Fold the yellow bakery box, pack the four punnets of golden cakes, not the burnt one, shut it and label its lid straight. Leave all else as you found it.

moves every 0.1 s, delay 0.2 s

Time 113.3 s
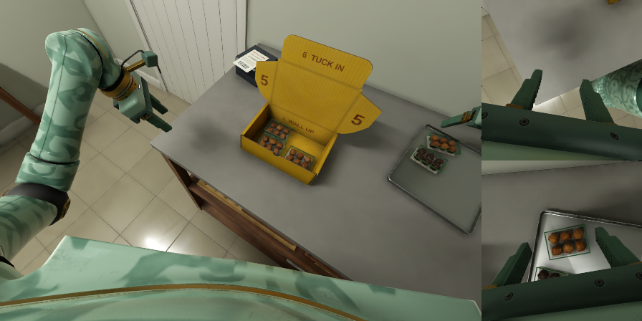C561 R661616338520587545591500460092e630559245 L451605341535593512533500406055e403592279 E508561

hold
hold
hold
R498500500
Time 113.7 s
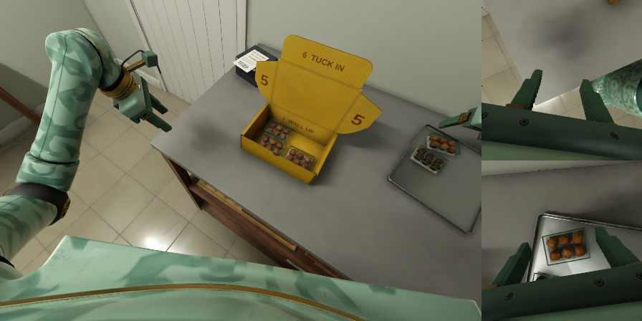C561 R661616338520587545591500459092e630559245 L451605341535593512533500406055e403592279 E508561

hold
hold
R499499500
hold
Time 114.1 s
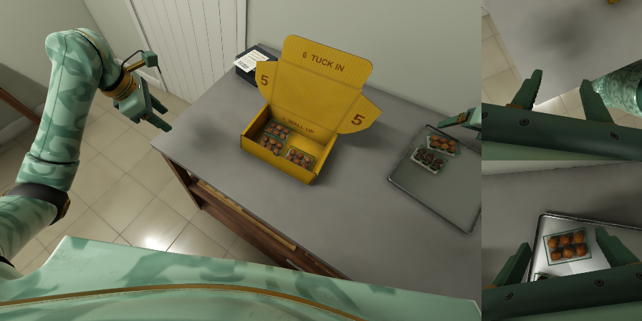C561 R661616339520587545591500459092e630560245 L451605341536593512533500406055e403592279 E508561

R500502499501500500500
R499514496
R499526493
R499529494
R500525497
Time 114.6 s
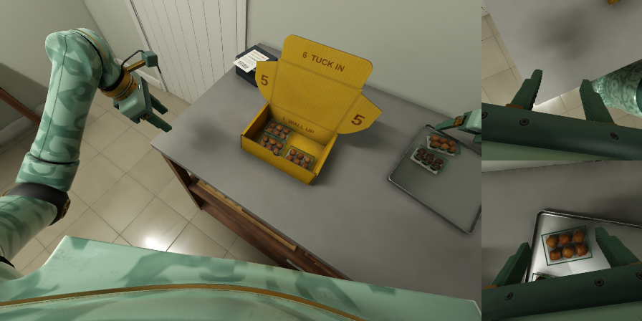C561 R660620338520586546591500459092e630560244 L451605341536593512533500406055e403592279 E508561

R500514499500501500500
hold
hold
R500499499500500500497
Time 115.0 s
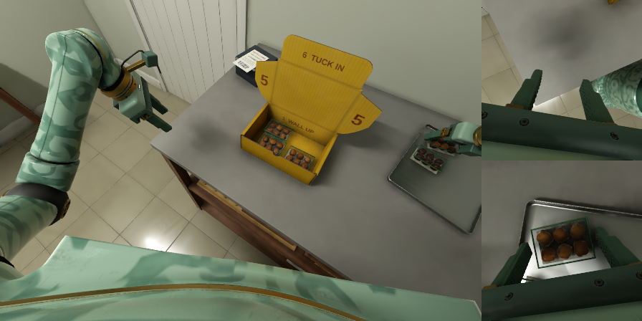C561 R660629337521586546591500459092e628564245 L451605341536593512533500406055e403592279 E508561

R500499500500500500496
hold
R499499500500500500497
hold
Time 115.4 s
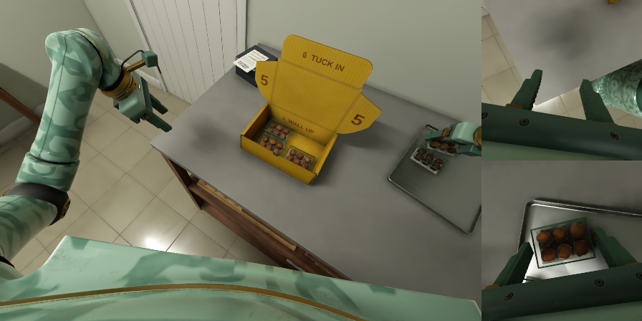C561 R660629337521587546591500459088e628564245 L451605341536593512533500406055e403592279 E508561

R500500499500500500497
hold
R500499500500500500497
R500499500
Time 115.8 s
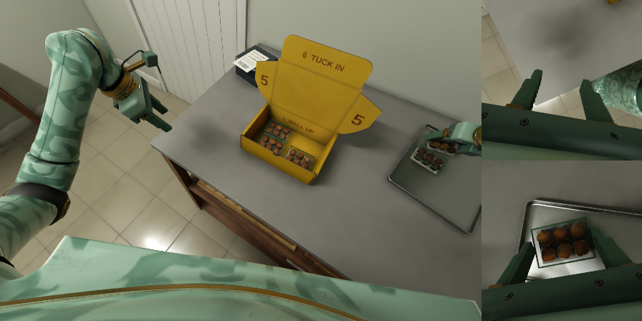C561 R660629337521587546591500459082e628564245 L451605341536593512533500406055e403592279 E508561

hold
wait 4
R501498499
hold
hold
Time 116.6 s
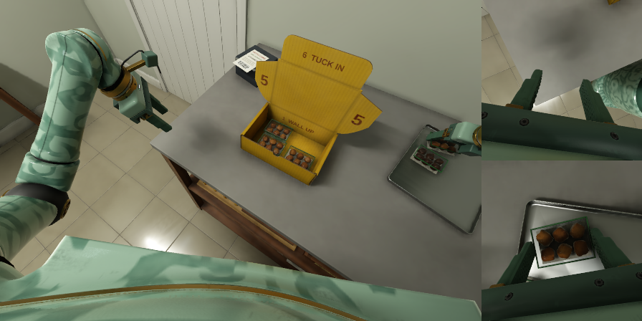C561 R660629337521587546591500459080e628564245 L451605341536593512533500406055e403592279 E508561

hold
R500476499
R498453499
R492443496
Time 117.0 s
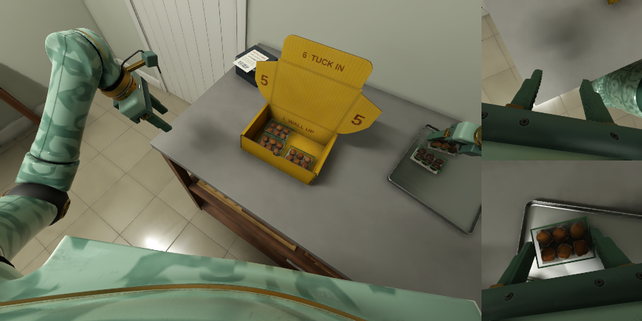C561 R660628336520587545591500459080e628564245 L451605341536593512533500406055e403592279 E508561

R482450492
R467466487500501500500
R454484483500502500500
R447495480499503500500
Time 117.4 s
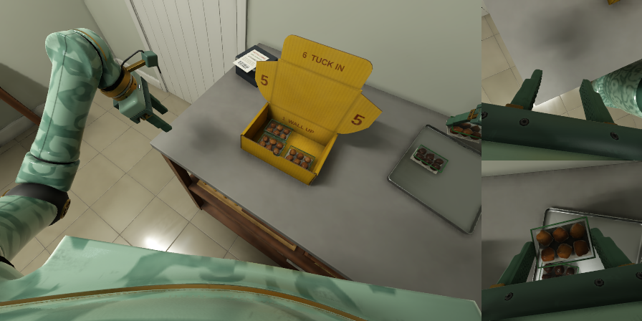C561 R655607335521586546591500458080e633555239 L451605341536593512533500406055e403592279 E508561

R446498480
R445499480500502501500
R445499479500502501500e501496498
R445499479500502500500
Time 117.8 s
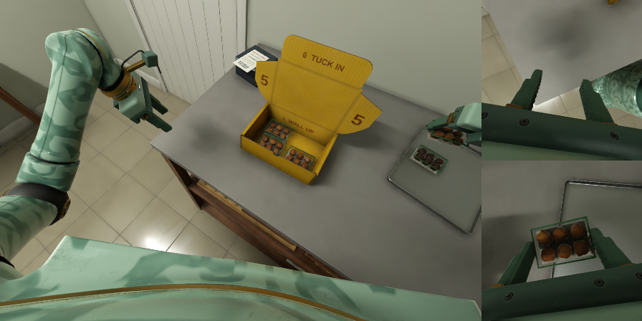C561 R630604326523586545589500455080e635551232 L451605341536593512533500406055e403592279 E508561

R445499480500502500500
R445499480499502500500
R445499481499502500500
R443499486500502501500
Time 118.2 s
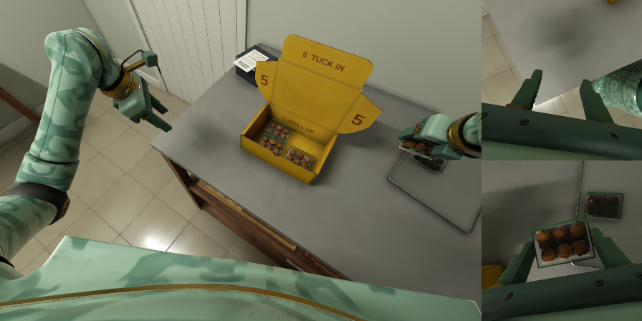C561 R608603318524586544588500452080e635553234 L451605341536593512533500406055e403592279 E508561

R442499494500502501500
R444498507500502500500
R446498519500502500500
R448498526500502500500
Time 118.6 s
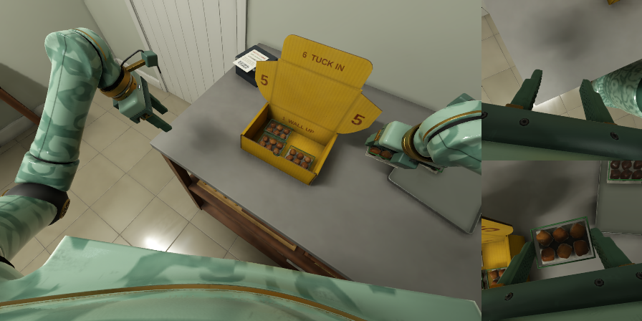C561 R587603315525586544586500450080e630560244 L451605341535593512533500406055e403592279 E508561

R449497528
R450497528500501500500
R452500527500502500500
R462513526
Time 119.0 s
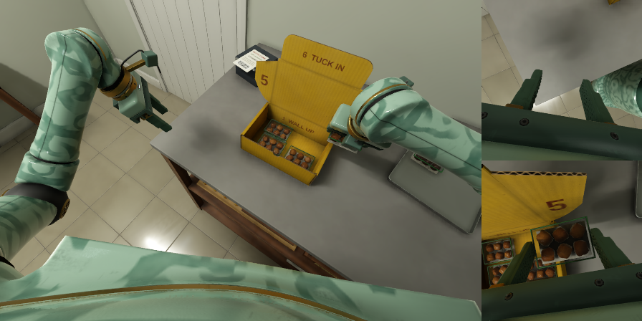C561 R566602326526587543585500447080e615569266 L451605341535593512533500406055e403592279 E508561

R474524523
R487519514
R496507505501500500500
hold
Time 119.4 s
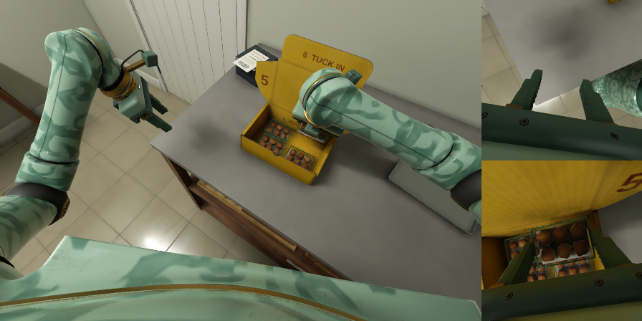C561 R551609337528587541584499445080e599573279 L451605341535593512533500406055e403592279 E508561

hold
hold
hold
hold
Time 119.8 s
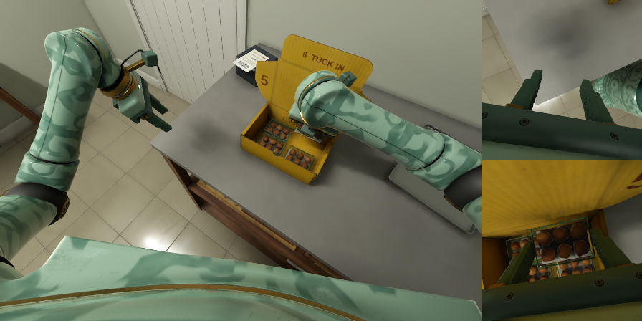C561 R551610337528586542584500445080e597574279 L451605341536593512533500406055e403592279 E508561

R501500499
hold
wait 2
R502516502
R504533504
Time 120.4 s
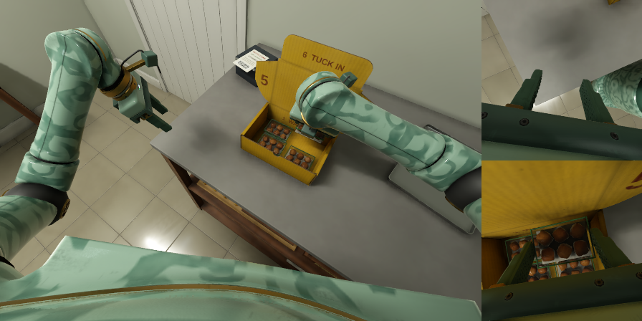C561 R551610337528586542584500445080e597574279 L451605341536593512533500406055e403592279 E508561

R503540502
R501535501
R499528500
R499519500
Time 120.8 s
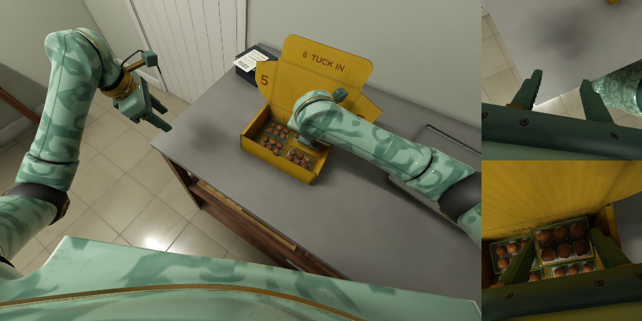C561 R552622338528586542584500445080e597579276 L451605341536593512533500406055e403592279 E508561

R499509500
hold
R500500499
hold
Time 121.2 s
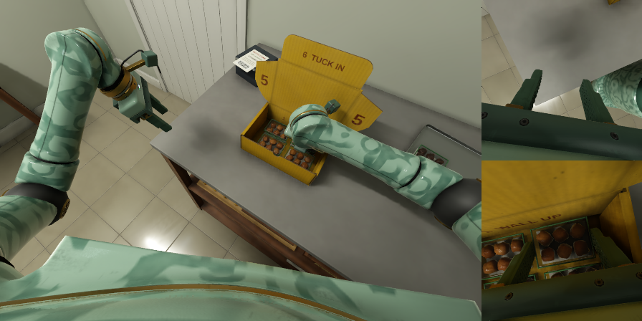C561 R552629338528586542584500446080e595582274 L451605341536593512533500406055e403592279 E508561

R501500499500500501497
hold
R500499500
hold
R499499500500500499505
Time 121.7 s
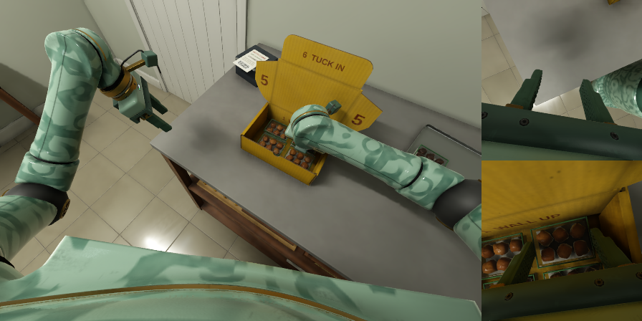C561 R552630338527587542584501446079e596582274 L451605341536593512533500406055e403592279 E508561

hold
hold
hold
R500497499
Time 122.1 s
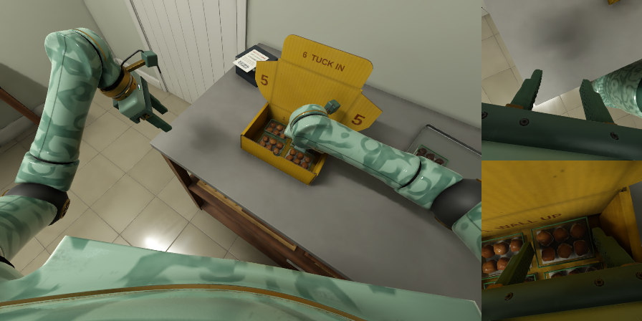C561 R552629338528586542584500446084e595582274 L451605341536593512533500406055e403592279 E508561

R500483498
R499466497e504489507
R499453495500499500500e506483510
R501449493501496500490
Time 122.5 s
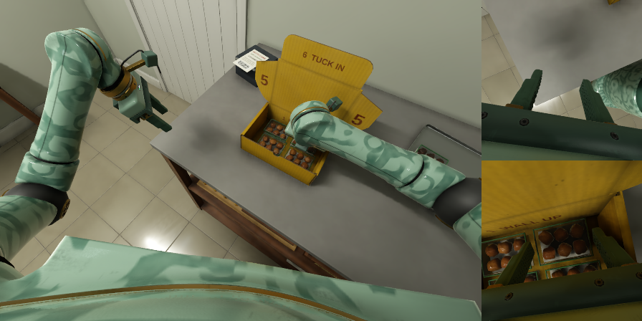C561 R552623338527586542584500446084e596580275 L451605341536593512533500406055e403592279 E508561

R511458488503485501500
R523473482505474501488
R532489478506466501500
R534499477507463501487
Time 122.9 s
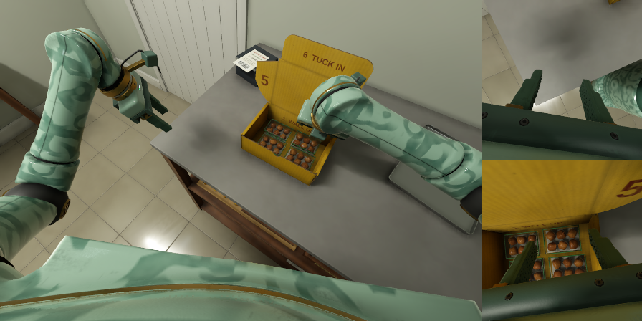C561 R555607334520585548591502459063e602574275 L451605341536593512533500406055e404592279 E508561

R533504476508462501500
R532504476508462501488
R530503477507464501500
R527503478506468501500
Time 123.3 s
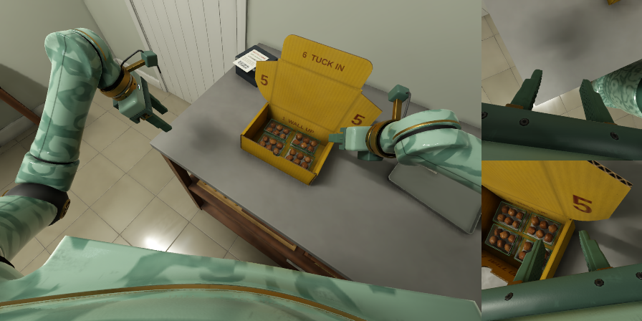C561 R570606323485579560598505518037e630562241 L451605341536593512533500406055e403592279 E508561

R525503480506471501488
R523503482506474501500
R521502483506476501500
R518501485505478501500
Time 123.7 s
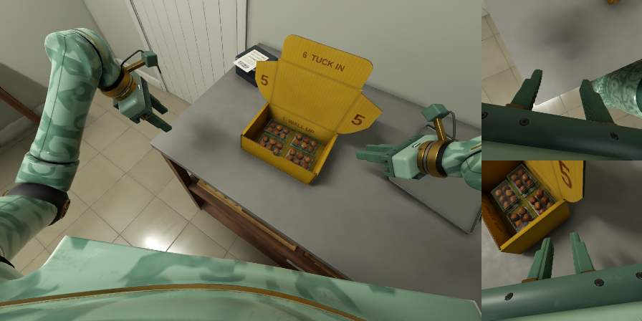C561 R579607315462574555584503554025e636549227 L451605341536593512533500406055e403592279 E508561

R511500491503486501500
hold
hold
R499499499
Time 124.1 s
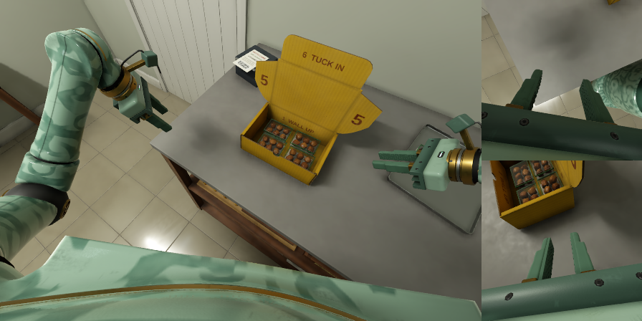C561 R585608310448571548569500573025e637542221 L451605341536593512533500406055e403592279 E508561

hold
B500501499
B501505492
B504512477
B507521461
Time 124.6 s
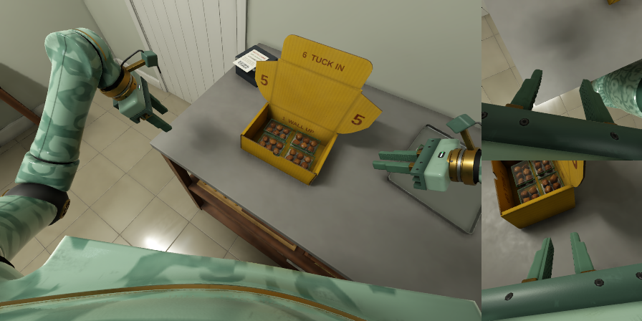C561 R585608310448571548569500573025e637542221 L451605341535593512533500406055e403592279 E508561

B510529447
B512535436
B514538430
B514539428
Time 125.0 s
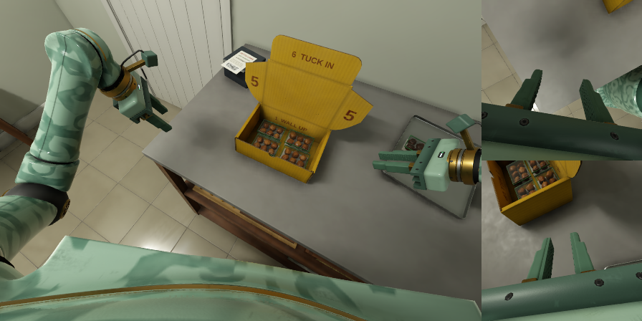C561 R585608310448571548568500573025e637542221 L451605341535593513533500406055e403592279 E508561

B514537431
B512534437
B510528448
B507521462
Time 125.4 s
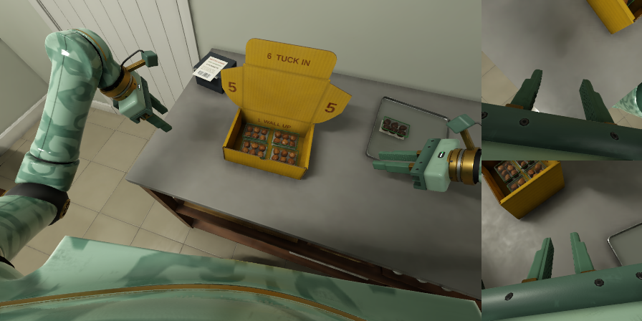C561 R585608310448571548568500573025e637542221 L451605341536593512533500406055e403592279 E508561

B504512478
hold
hold
hold
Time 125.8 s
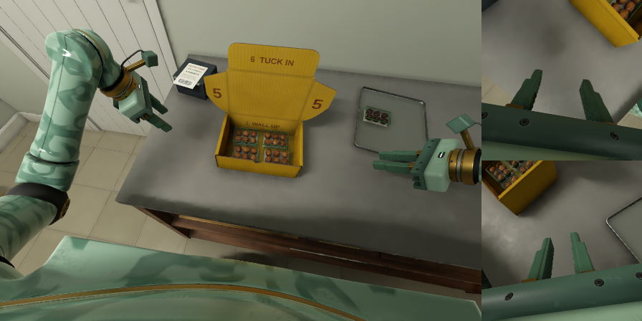C561 R585608310448571548569500573025e638542221 L451605341536593512533500406055e404592279 E508561

hold
hold
R494495520501492502500 L518499491500505500497
R488489541502483505500 L535499482500511501494
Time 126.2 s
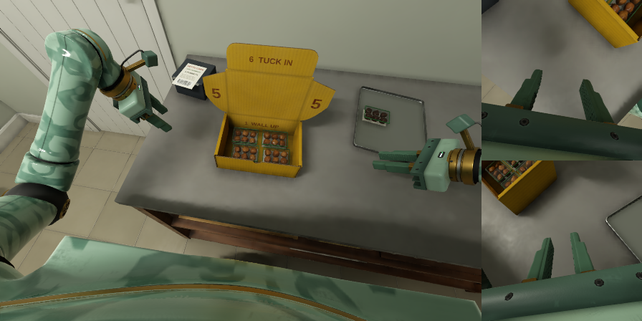C561 R585608310448571548568500573025e637542221 L451605341536593512533500406055e403592279 E508561

R484487551502479506500 L543499479500513501500
R484486551503479506500 L544498479500513501500
R484485549503480506500 L543498477500513501500
R485486548503480506497 L542498478500513500495
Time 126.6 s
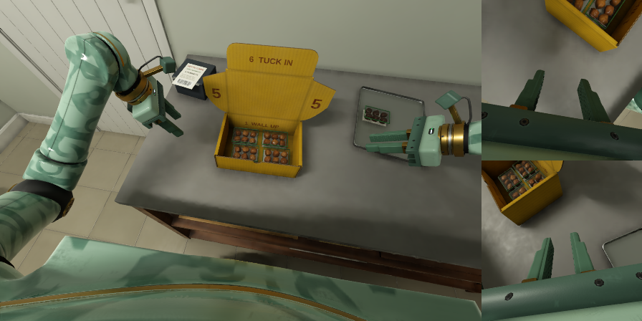C561 R581605324436567538553503585025e634554235 L462605335536593508522500402049e405592281 E508561

R486487547503481505500 L542498479499513500500
R487488545503482505500 L541498480499513500497
R491492529502488503500 L540499479500512501500e527502512
R496497511 L541500479500512500500e529502511
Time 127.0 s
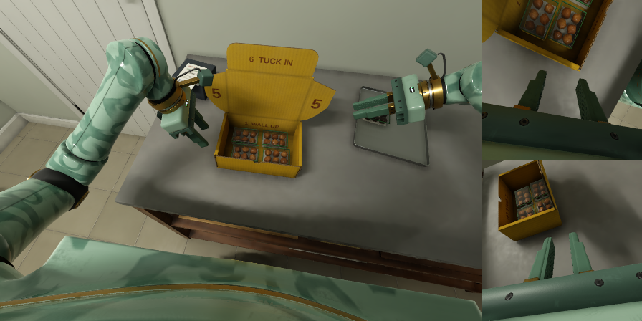C561 R575599345421558520526502597022e621563262 L480604326535594501503500400044e412591288 E508561

R502500500 L541508482500509500500
L538518487500506500500
L524517493
L509507497
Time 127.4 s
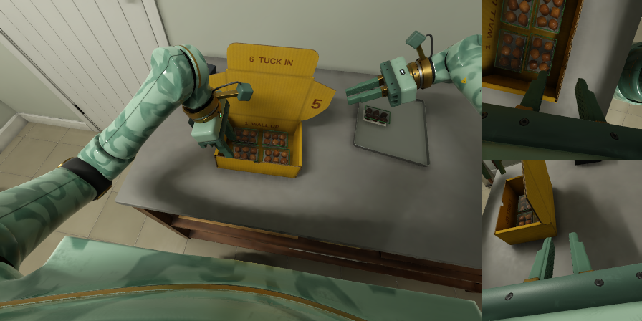C561 R573597352418556512515501599022e612562275 L499607317534594495486500401041e427594291 E508561

L501501499
hold
R499500500 L500500500
R487502506 L500508500
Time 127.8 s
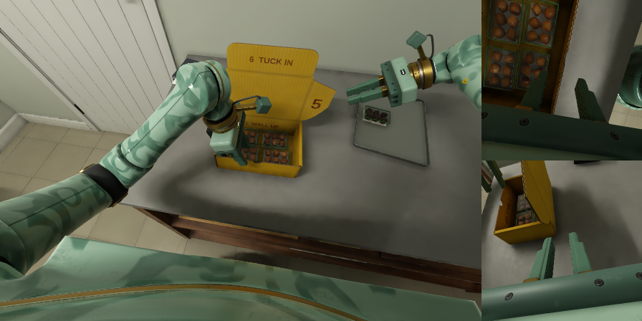C561 R573597352418556512515501599022e612562274 L504610316534594495485500401041e430595290 E508561

R471505512 L500519500e506513483
R465505510 L499526500e508517477
R469503504 L499527500500500500487e508516477
R474501500500500500500 L500517499
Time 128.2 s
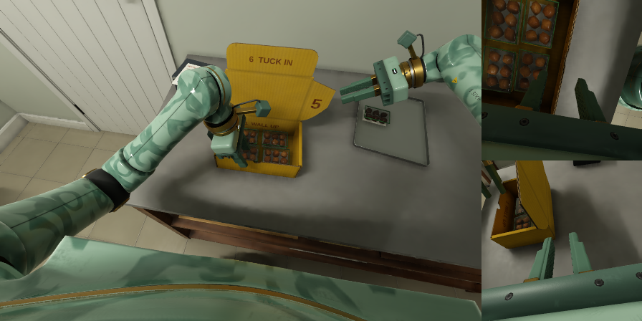C561 R566599356418556512515502599022e608563278 L504615316534594494485500401041e432600284 E508561

R475501499 L500507499
R482501499
R492500499
hold
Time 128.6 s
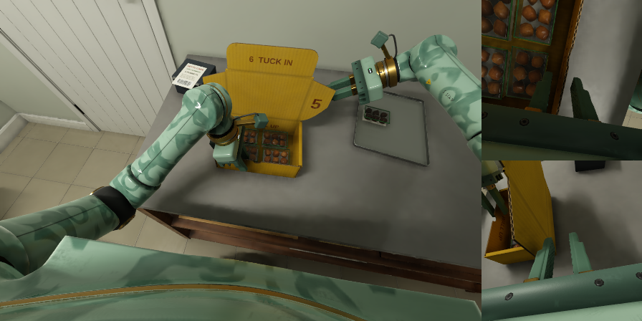C561 R556599356418556512515502599022e606565278 L504621316534594494485500401028e433602280 E508561

L501499499500500500487
hold
hold
hold
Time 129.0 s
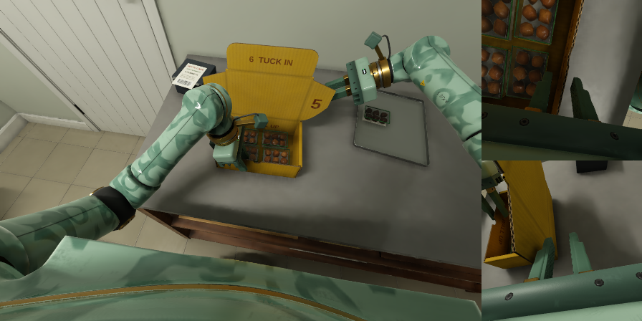C561 R554600356418556512515502599022e606565278 L504621316534594494485500401019e433602280 E508561

L499500500501500500491
hold
hold
L500502500
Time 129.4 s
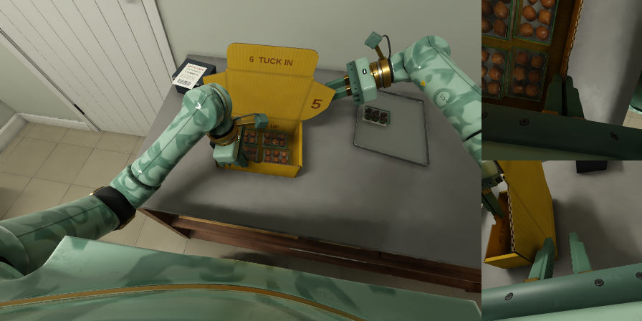C561 R554600356418556512515502599022e606565278 L504621316534594495485500401003e433602280 E508561

L500504500
hold
hold
R500500500 L500502499
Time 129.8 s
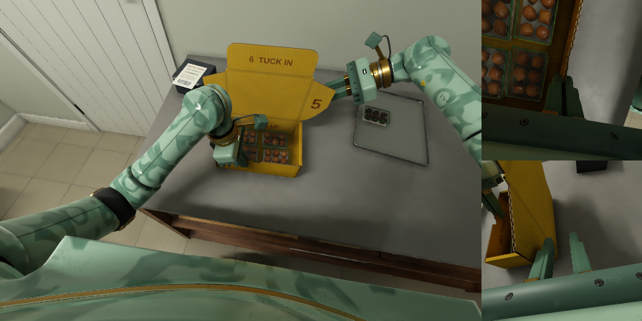C561 R554600356418556512515502599022e606565278 L504622316534594495484500401003e433602280 E508561

hold
R500500499500500500515
R500499494501500504500
R501499487502500510526
R498499483502500513500
R494499483502500514508
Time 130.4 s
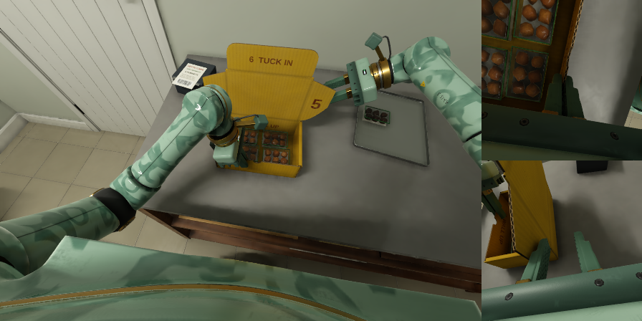C561 R554600355416553512515501599048e607567276 L504622316534594495484501401003e433602279 E508561

R488499486501500510500
R483500490500500505503
R479499493
R478499496
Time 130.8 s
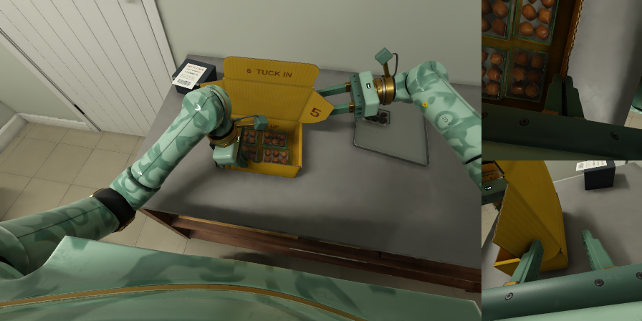C561 R551599349409538514516501599059e609573270 L503622316534594495485501401003e433603279 E508561

R480497498 L501501499499500500500
R482493500500500500489
R483489501
R484487500500500500481
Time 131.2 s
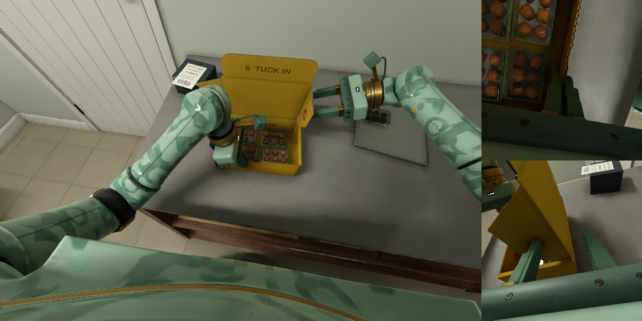C561 R544599347408538514515502599058e608574270 L503622316534594495485500401004e433602280 E508561

R485486499
R486486499500500500480
R486488502
R485491506500500501494 L501502499
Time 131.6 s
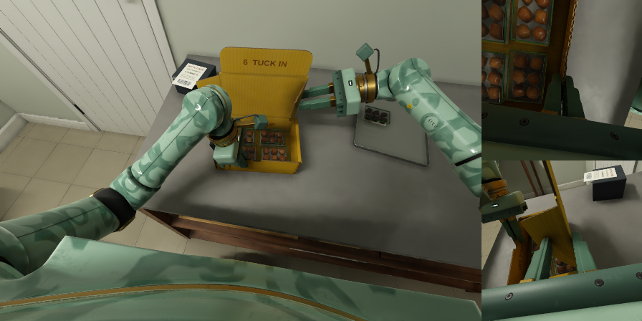C561 R538594347409538514515501599016e608573271 L503622316534594495486500401005e433602279 E508561

R488495506500500501495 L502502499499501500490
hold
L502503499
hold
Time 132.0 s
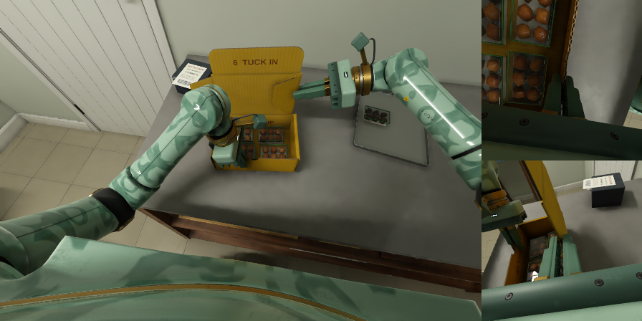C561 R535591350409538514516500599006e606572273 L503622316534594495486500401004e433602280 E508561

R495500499499499501490
hold
hold
hold
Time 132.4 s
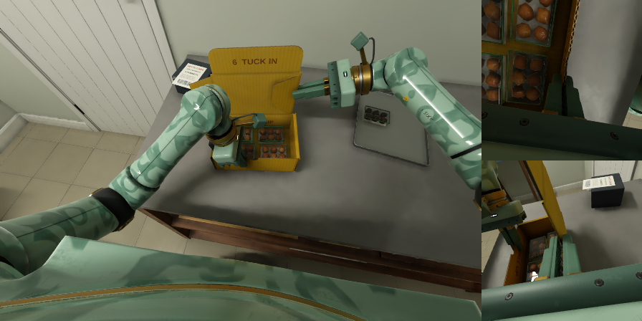C561 R535591350409538514515499599005e606572274 L503622316534594495487500401003e432602280 E508561

hold
R498501498
R503501498
R507502499
R508502500
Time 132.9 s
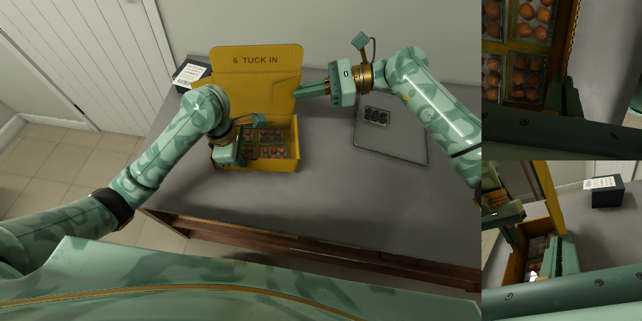C561 R536591350408538514514499599004e606572274 L503622316534594495487499401003e432602280 E508561

R510502500
R511502500
R509501500500501499500
hold
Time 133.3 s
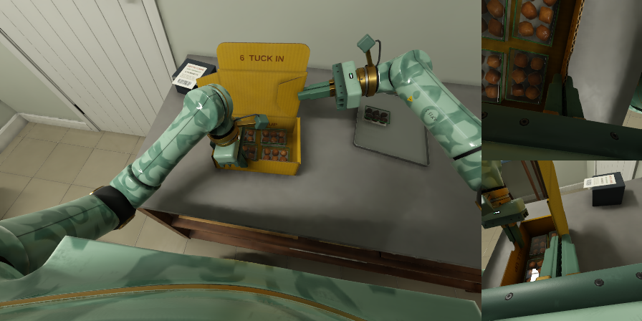C561 R539592349408537513514501599003e607573273 L504622316533594494485499401003e433602280 E508561

hold
hold
R501499500500500499516
R499499499
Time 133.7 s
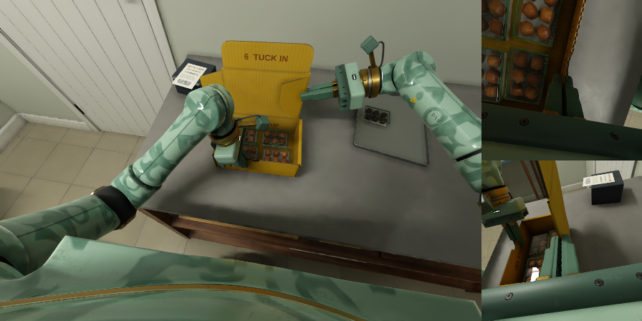C561 R540592349408537513515502599003e607573272 L504622316533594494484500401003e433602280 E508561

L499502499
L500504499
hold
R499501500
